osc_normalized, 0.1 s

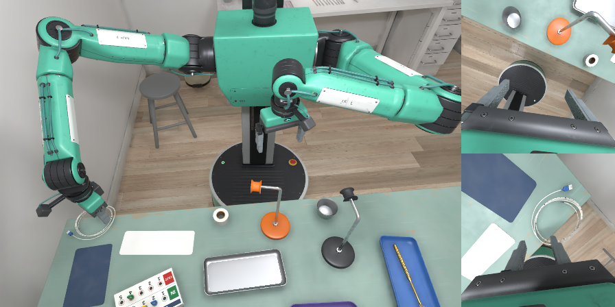R 579 -502 69, 0 0 -100, -54 -84 0, 47. L 430 35 223, 0 0 -100, 32 -95 1, 110. Camera 969 -53 803, -65 -7 -76, -4 100 -5

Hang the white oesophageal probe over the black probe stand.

[0.023, -0.003, -0.057, -0.003, 0.000, -0.020, 0.15, -0.012, 0.046, 0.025, -0.006, 0.015, 0.021, -1.00]
